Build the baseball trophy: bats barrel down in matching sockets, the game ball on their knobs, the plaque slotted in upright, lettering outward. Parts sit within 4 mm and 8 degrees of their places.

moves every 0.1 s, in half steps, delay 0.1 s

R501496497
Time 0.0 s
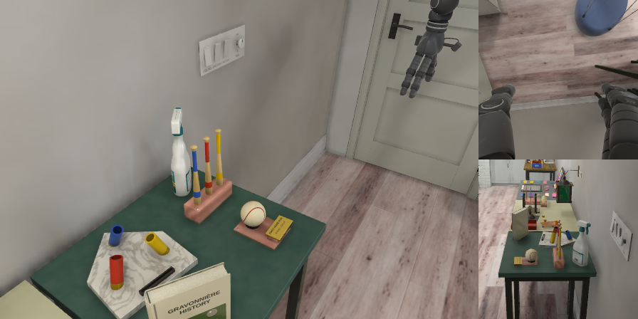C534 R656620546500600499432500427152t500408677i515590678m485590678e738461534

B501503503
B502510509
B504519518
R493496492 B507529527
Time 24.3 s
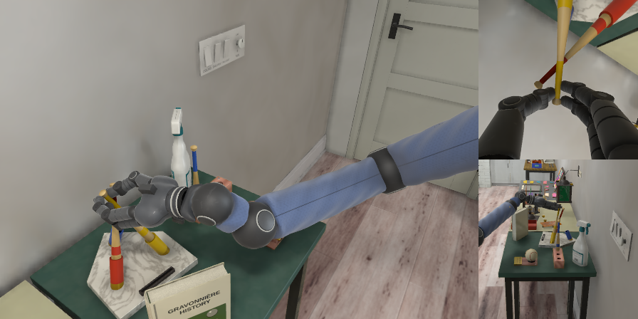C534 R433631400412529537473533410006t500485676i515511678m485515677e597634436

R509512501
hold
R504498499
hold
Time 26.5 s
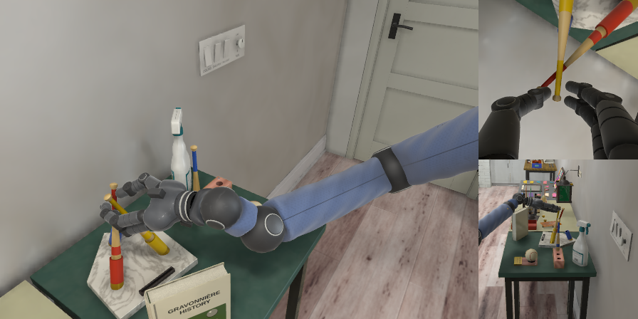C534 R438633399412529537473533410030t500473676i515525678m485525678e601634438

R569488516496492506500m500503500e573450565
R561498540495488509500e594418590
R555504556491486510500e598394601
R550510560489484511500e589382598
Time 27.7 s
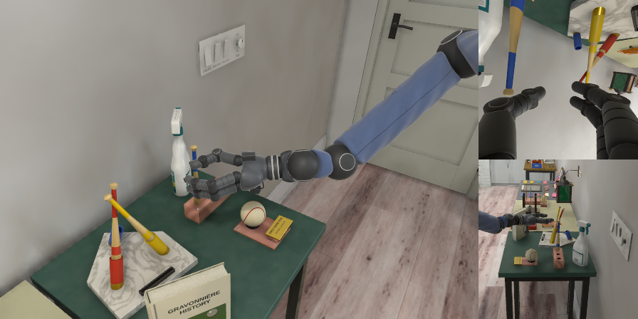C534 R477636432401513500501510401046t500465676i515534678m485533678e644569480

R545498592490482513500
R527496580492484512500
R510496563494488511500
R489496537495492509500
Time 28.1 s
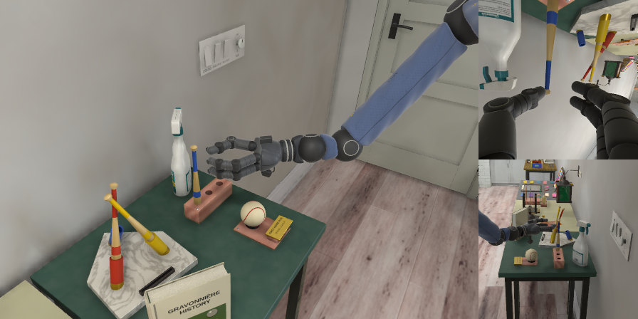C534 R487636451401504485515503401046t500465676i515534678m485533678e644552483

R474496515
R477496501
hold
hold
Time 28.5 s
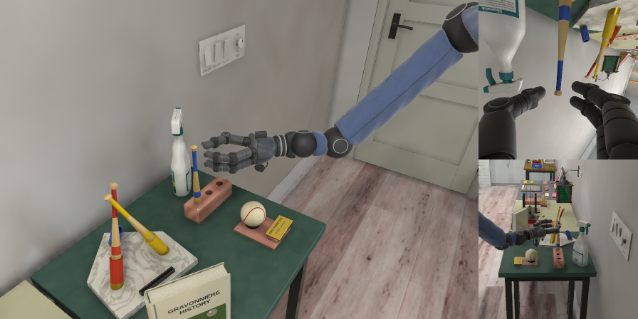C534 R483636456402500481519501402046t500465676i515534678m485533678e644558482

R504496499500500500500
hold
Rt500501500i500498500m500499500
R490496496t500504500i500495500m500495500
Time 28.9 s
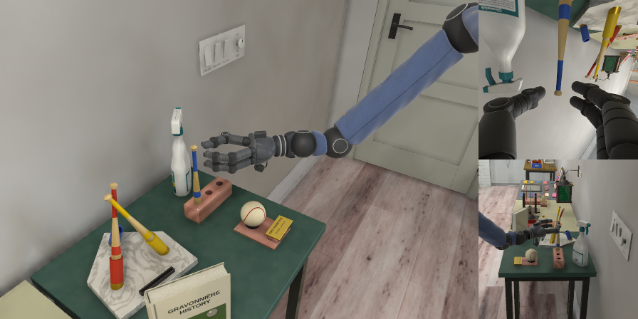C534 R483636456402500481519501402046t500465676i515534678m485533678e644557482

R476496493499498498500
R471496492499498496500t500504500i500495500m500495500
R471496492t500504500i500495500m500495500
R477496492t500504500i500495500m500495500
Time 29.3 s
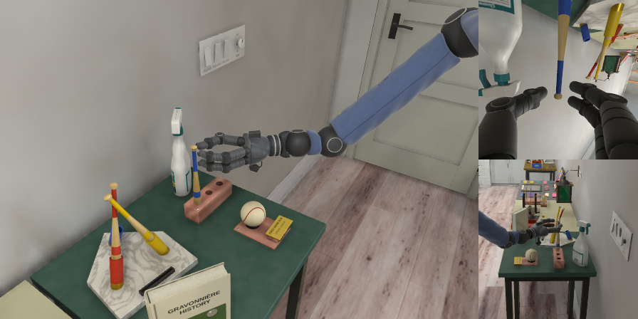C534 R478636455402501480520500402037t500469676i515529678m485529678e644561482

R485494495t500504500i500495500m500495500
R494496496t500504500i500495500m500495500
Rt500504500i500495500m500495500
Rt500504500i500495500m500495500
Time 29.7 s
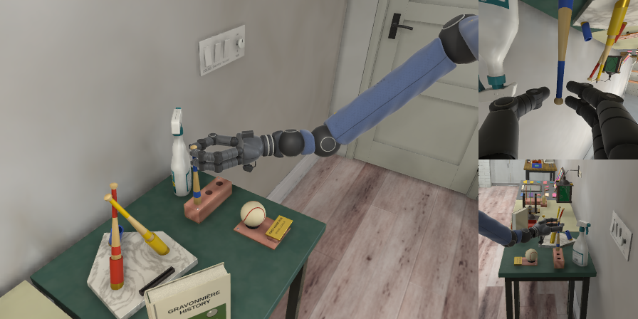C534 R474636455402501480520500402027t500474676i515523678m485523678e643564481

Rt500504500i500495500m500495500
Rt500504500i500495500m500495500
Rt500504500i500495500m500495500
Rt500504500i500495500m500495500
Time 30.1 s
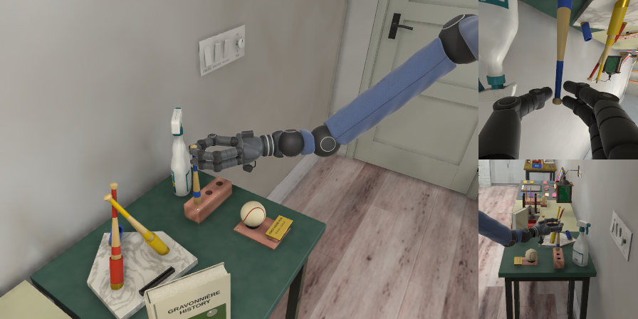C534 R474636455402501480520500402017t500479676i515518678m485518678e643564481

Rt500504500i500495500m500495500
Rt500499500i500495500m500499500
Ri500495500
Ri500495500
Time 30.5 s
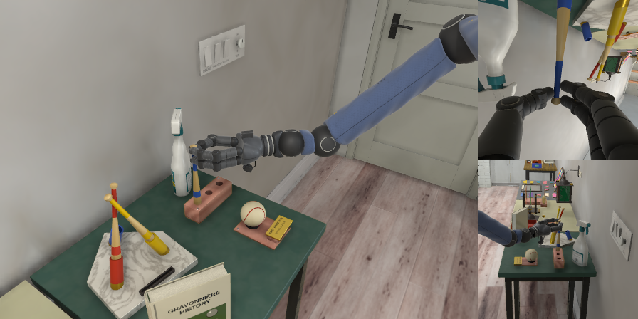C534 R474636455402501480520500402010t500481677i515512678m485515679e643564481

Rt500508498i500496498m500494498
Rt500518493i500490495m500487495
R501484497t500526488i500484491m500481492
R501464497i500483491m500481491
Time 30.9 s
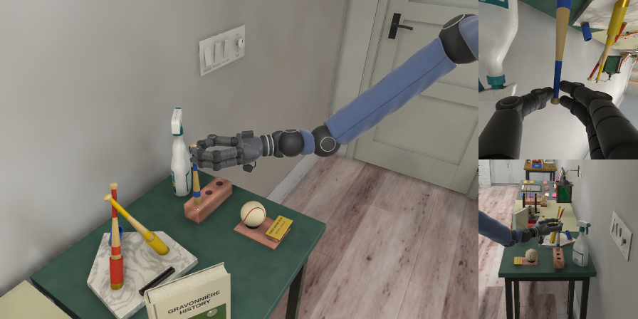C534 R474636454402501480520500402007t500482676i515510678m485513678e643564481

R503440497i500482491m500480491
R503420497500498500500
R497422486501496502500
R489436477504492505500
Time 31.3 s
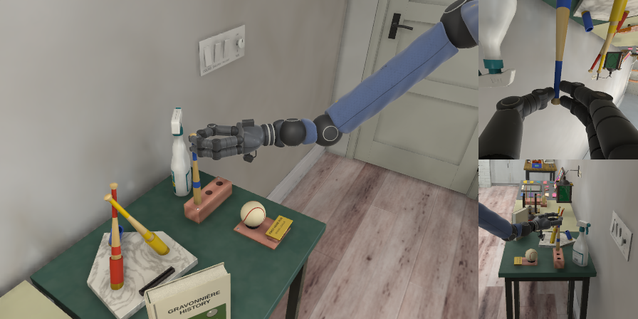C534 R474625454402501480520499402006t500483676i515510678m485513678e642552484

R479466457506486510500
R469490439510480515500
R464506426513478516500
R459504419514476518500e478608477
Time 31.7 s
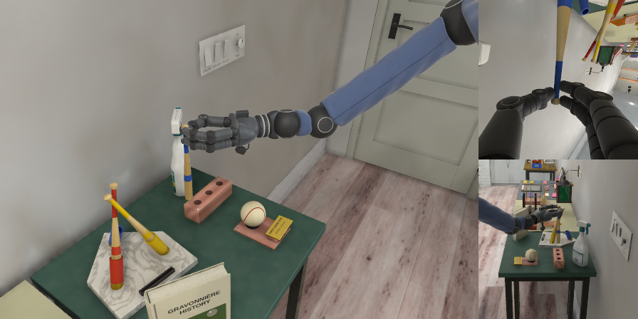C534 R469617445405496470529506405006t500483676i515510678m485513678e641556483

R456500412514472518500e465596477
R454494411516472517500
R456488412516474517500
R459482413514474518500
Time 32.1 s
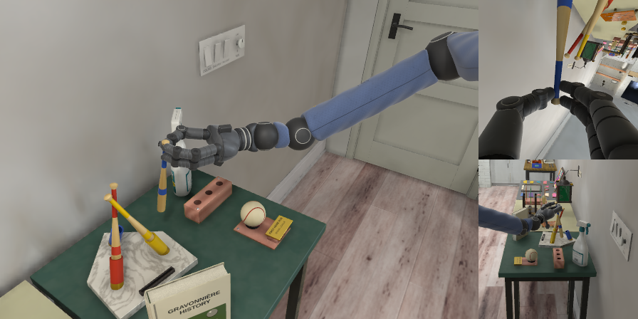C534 R460617427413487452545521413006t500483676i515510678m485513678e635576478

R465488423513476516500
R469496437511480513500
R473510459510486509500
R479522480506492504500
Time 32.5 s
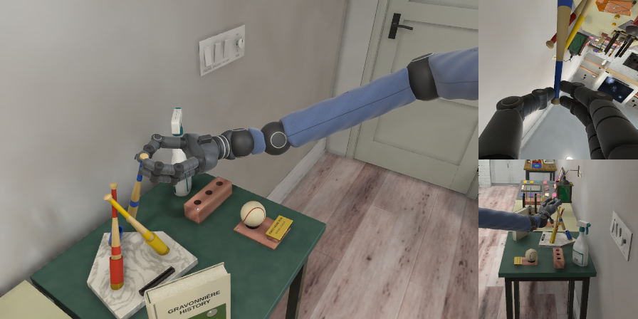C534 R451615411425482437556534424006t500483676i515510678m485513678e623588474

R489520494
hold
R504498499500500500500
hold
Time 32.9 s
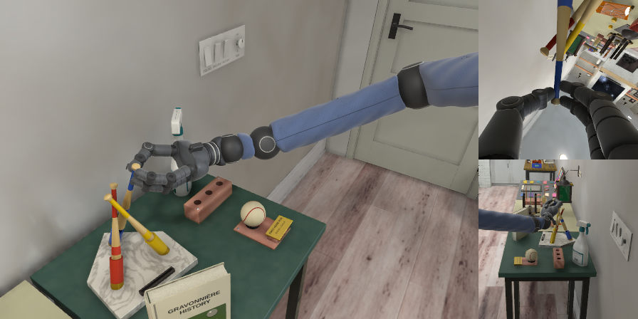C534 R448619408427482434558537427006t500483676i515510678m485513678e619591472

R501498497
R499500486506502500500
R497504471514506499500
R497506475514506499500
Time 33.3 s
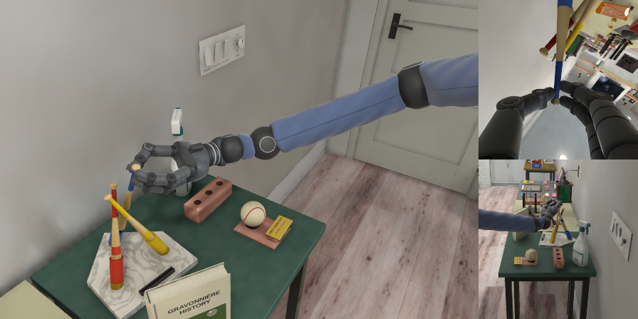C534 R448619407427484434557538427006t500483676i515510678m485513678e619591472

R496506491
R496510500
R496512501
R498508501
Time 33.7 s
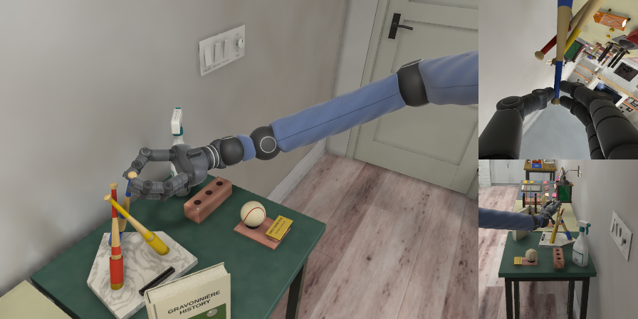C534 R447622405425488435556542428006t500483676i515510678m485513678e618590473

hold
hold
hold
R503496497
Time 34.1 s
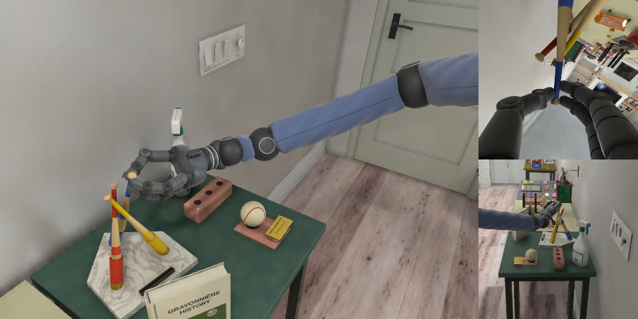C534 R447622405425488435556542429006t500483676i515510678m485513678e617591472

R507488495
R507488497
R508492499
R506498500
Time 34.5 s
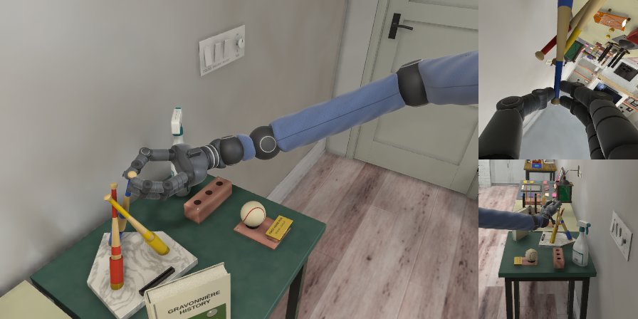C534 R447621405425488435556542428006t500483676i515510678m485513678e618590473

R502502499
R498508501
R496510501
hold
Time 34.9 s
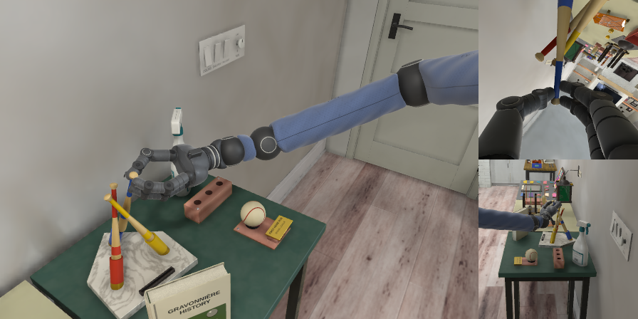C534 R447622405425488435556542428006t500483676i515510678m485513678e618590473

hold
R501498497
R504488494
R501488491501500502500
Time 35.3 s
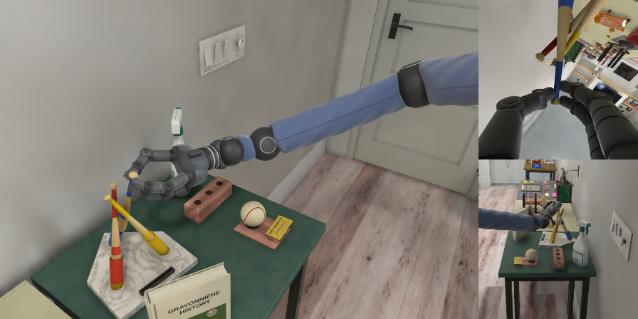C534 R447622405425488435556542428006t500483676i515510678m485513678e618591472

R497490488t500522490m500480491
R496496491
R499502496
R498508501
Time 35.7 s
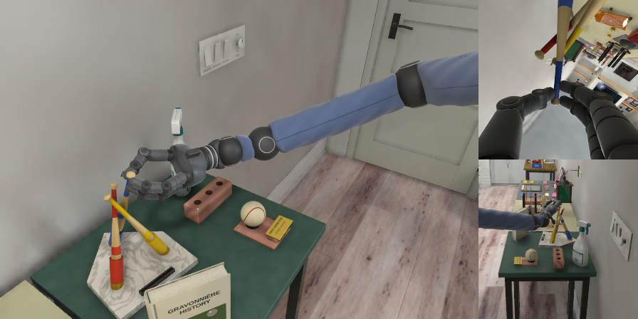C534 R446621404425488435555543429006t500483676i515510678m485512678e617591472

R498510501
hold
hold
R501496497
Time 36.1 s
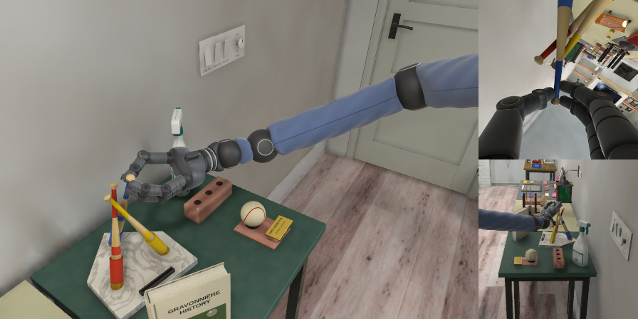C534 R446623405425487435555543429006t500483676i515510678m485512678e617592472

hold
R499500498
R496510501
R493522505
R488530507
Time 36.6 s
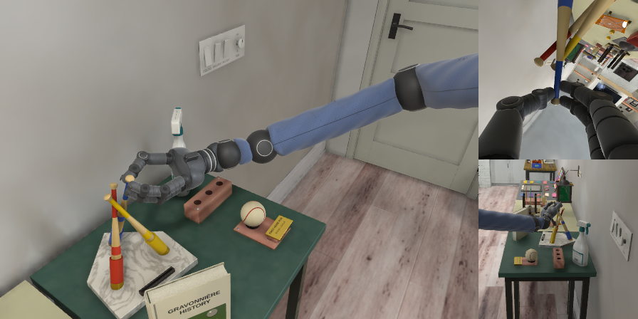C534 R445625405425488435555543429006t500483676i515510678m485512678e616593471

R486534508
R487530505
R491524504
R494516502
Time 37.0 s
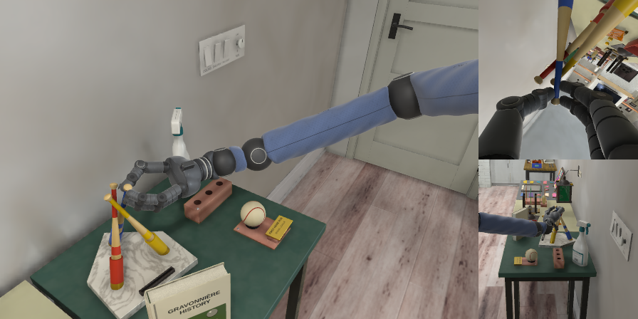C534 R442632407425487435555543429006t500483676i515510678m485512678e613598468

R496512501
hold
R501500497
hold
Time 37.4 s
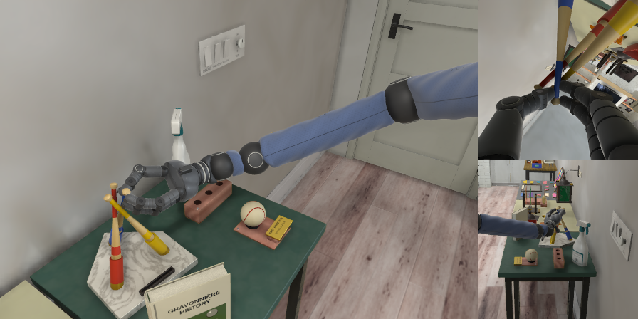C534 R441636408425487435555543429006t500483676i515510678m485512678e611600467

hold
R502498499
Rt500511496i500491496m500489496
Rt500501500i500499500m500499500
Rt500499500i500501500m500501500
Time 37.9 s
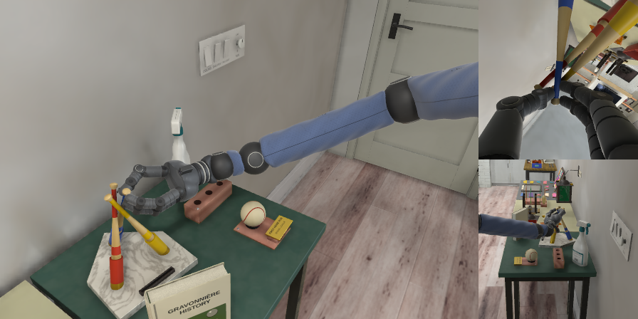C534 R441636408425487435555543429006t500482676i515510678m485513678e611600467

Rt500498500i500503500m500503500
Rt500498499m500503499
hold
hold
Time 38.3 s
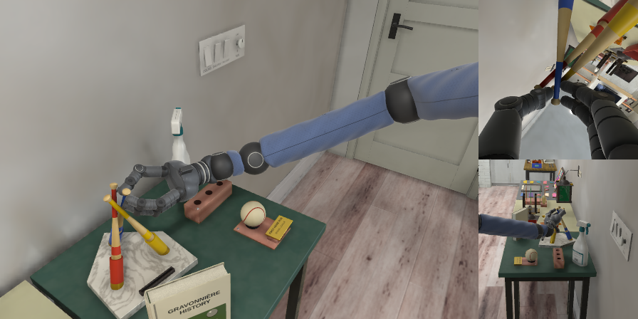C534 R441636408425488435555543429012t500480676i515513678m485516678e611600467

Rt500501500i500502500m500501500
Rt500502500
Rt500501501i500505500m500502501
Rt500500501
Rt500499501i500504500
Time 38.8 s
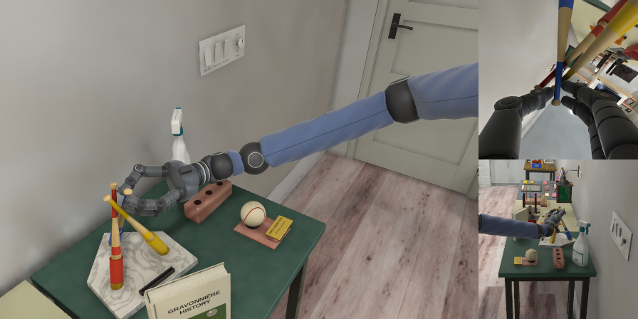C534 R441636408425488435555543429013t500481676i515515678m485517678e611600467

Rm500501500
R507498501t500492500i500509500m500509500
R515500511t500484500i500516500m500517500
R529500523t500476500i500524500m500524500
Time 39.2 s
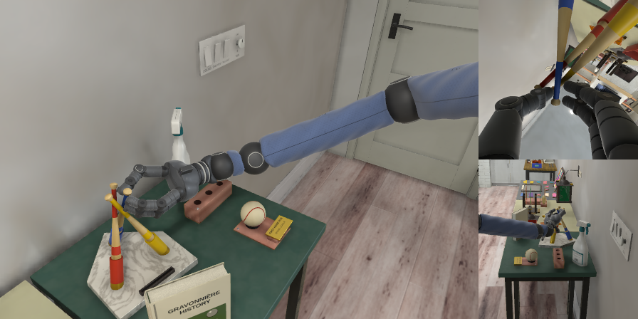C534 R441636408425488435555543429018t500479677i515520678m485520678e612599467

R543502532502500499500t500473500i500527500m500527500
R556506538500504496500t500472500i500528500m500528500
R564512541500508489500t500478500i500523500m500523500
R567516534500510483500
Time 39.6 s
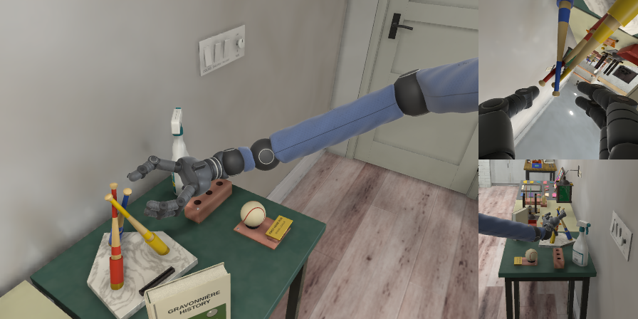C534 R449637415424489436555542428077t500449677i515549678m485549679e619595471

R566516525501512480500
R562518521500514478500e546436525
R558518516499514477500
R557518514499514477500
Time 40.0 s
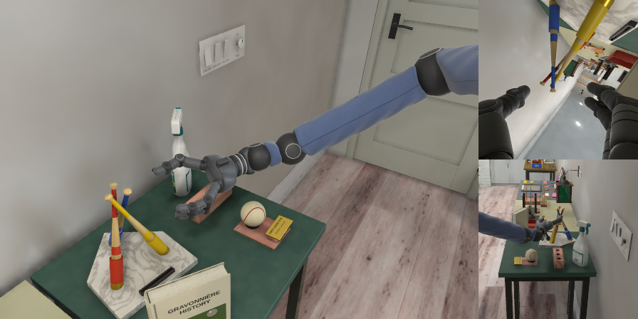C534 R463642422418501443554534423104t500436677i515563678m485563678e632581476

R558518516499514477500
R561518519501514476500
R561520519501514476500
R562522521501514476500
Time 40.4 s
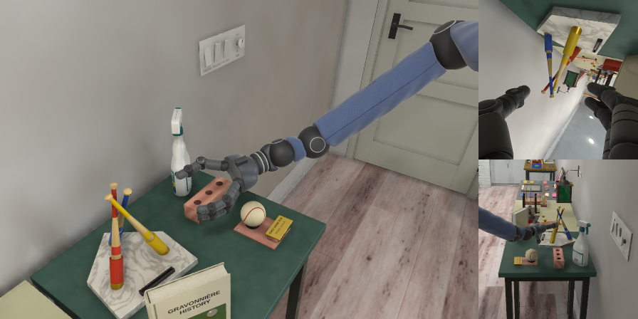C534 R476647427414516452550524417105t500436677i515563678m485563678e639565481

R562522521501514476500
R563520522499516477500
R565522524499516477500
R565522524501514476500
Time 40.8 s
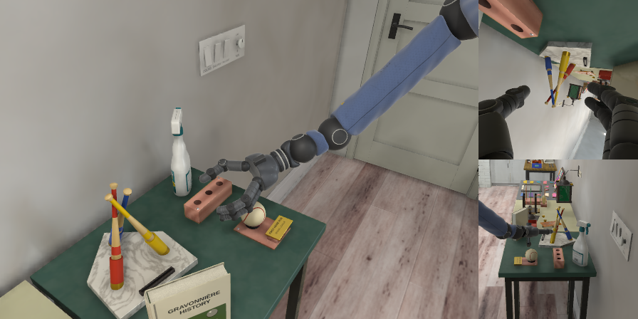C534 R489653432413532463544515411105t500436677i515563678m485563678e641547484

R565520524501514476500
R565518524501514476500
R567516523501514476500
R565514524501514476500
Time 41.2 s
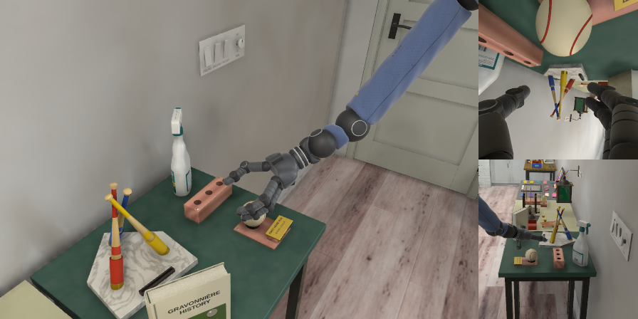C534 R504659438417548472536508407105t500436677i515563678m485563678e639530485

R567514523501514476500
R562514521499514477500
R557518518499514477500
R540522514501512480500
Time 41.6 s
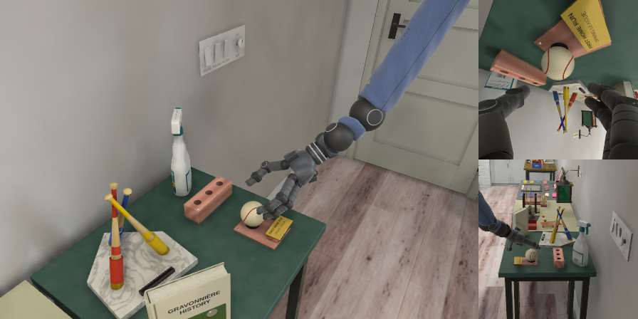C534 R518663444424562481526503404105t500436677i515563678m485563678e636516485

R523526508500510485500
R505528502500506489500
R490524497
R488514496501500497500
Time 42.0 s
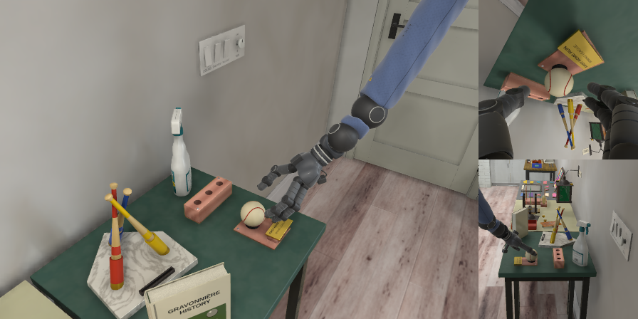C534 R524669446430570486519500402105t500436677i515563678m485563678e636515485

R494504496
hold
hold
hold
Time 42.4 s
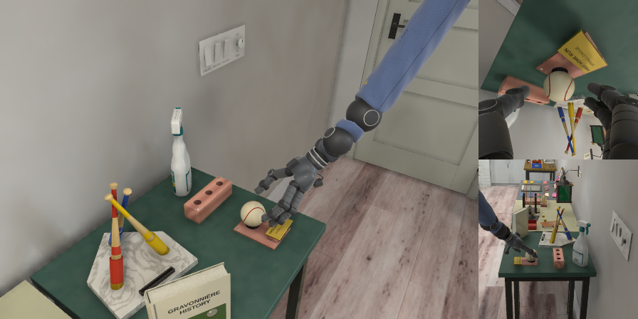C534 R522672446431571486519500402105t500436677i515563678m485563678e637519485

hold
hold
R502496499
hold
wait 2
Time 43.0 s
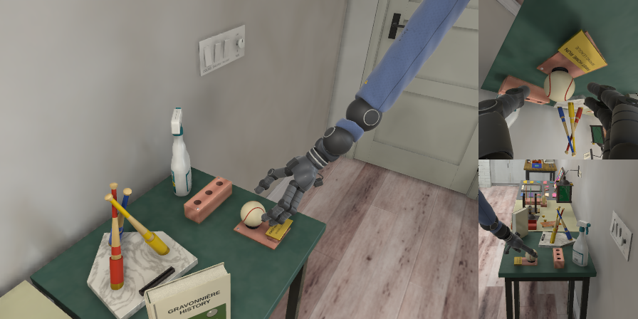C534 R522672446431571486519500402105t500436677i515563678m485563678e637519485

R488510496t500506500i500496500m500496500
R474524493
R468528491i500495500
R472524490503498501500i500495500m500496500
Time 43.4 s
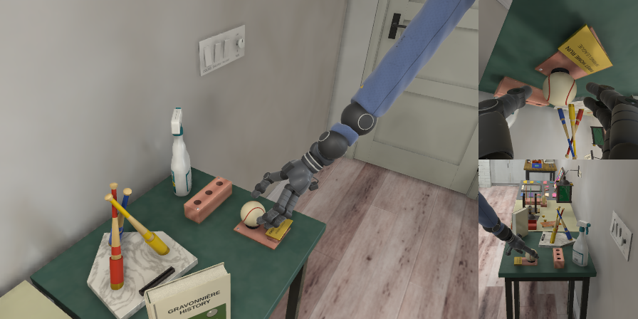C534 R518675445431571486519500402097t500441677i515560678m485560678e638524485

R479518491i500495500m500496500
R489512494500500500500i500495500m500496500
R494502496t500502500i500495500m500496500
Rt500503500i500495500m500496500
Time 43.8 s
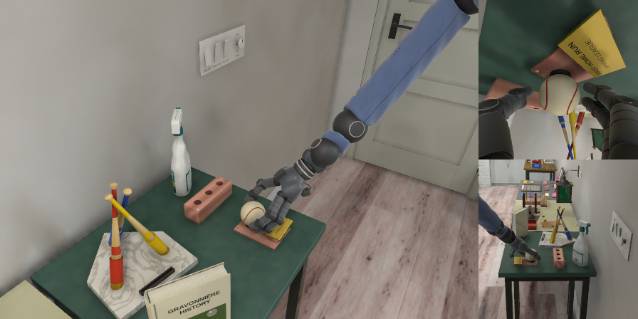C534 R514680444431571486520500402091t500441677i515555678m485556678e640535485

Ri500495500m500495500
Rt500503500i500495500m500495500
Rt500504500i500495500m500495500
Rt500504500i500495500m500495500
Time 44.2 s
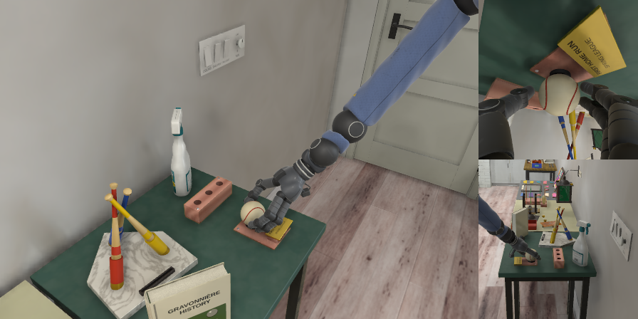C534 R514680444431571486520500402083t500445677i515549678m485551678e640535485

Rt500504500i500495500m500495500
Rt500505500i500495500m500495500
Rt500505500i500495500m500495500
Rt500505500i500500499m500495500
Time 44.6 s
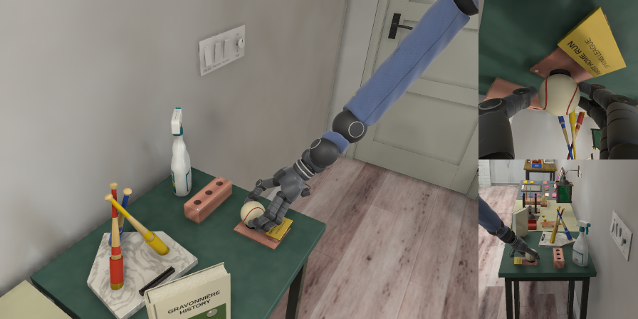C534 R514680444431571486520500402073t500450677i515545678m485545678e640535485

Rt500505500i500501500m500495500
Rt500505500m500495500
Rt500503499i500496500m500497499
Rt500508498i500492499m500493498
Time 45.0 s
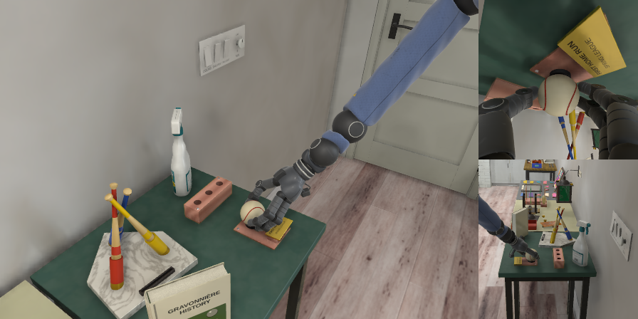C534 R514680444431571486520500402068t500454677i515545678m485543679e640535485

R501494497t500513497i500488498m500488497
R501478497t500514498m500488498
R499456496t500515498i500489499m500488499
R486432491
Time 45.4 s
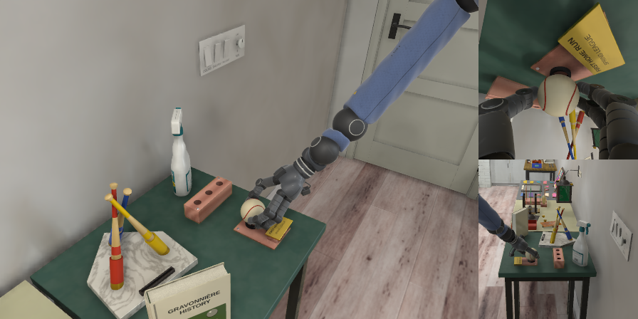C534 R514677444431571486520500402065t500455676i515542678m485542678e640533485

R470416484t500514498
R452416476500498500500m500487498
R436426469500496500500
R426436465500496500500
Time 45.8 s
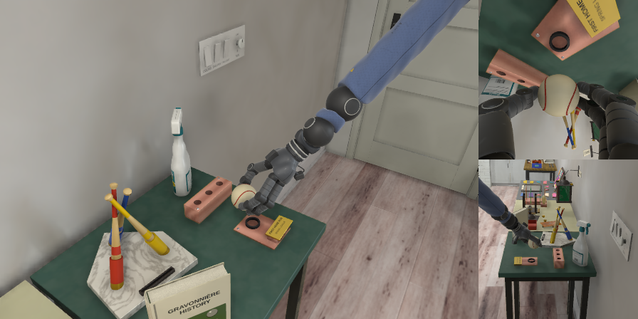C534 R505661440431571486521501402064t500455676i515542678m485542678e638523485

R421442463
R421442463500496500500
R422438462
R425436463500496500500
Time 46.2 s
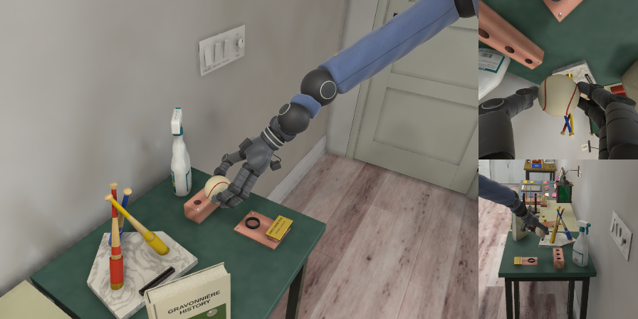C534 R488648433432571484523501403064t500455676i515542678m485542678e638536485

R425434463
R428434464500496500500
R432436465
R432440465500498500500
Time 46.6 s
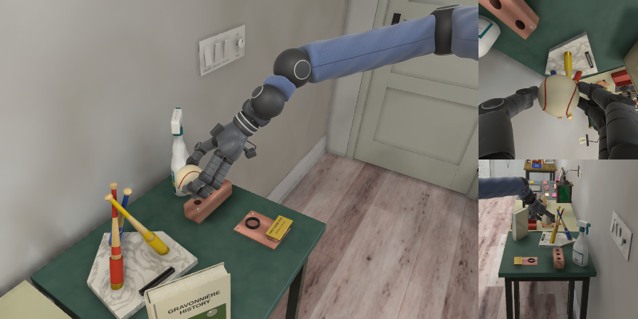C534 R471635426432571482526500404064t500455676i515542678m485542678e632559483

R432442465500498500500
R431442461500496500500
R429442462
R427444458502498499500
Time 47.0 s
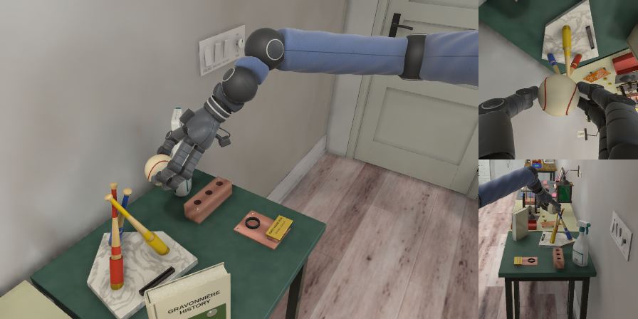C534 R456623418433571480529500404064t500455676i515542678m485542678e615575478

R427448458502498499500
R432460458500498500500
R440478464500498500500
R457498472
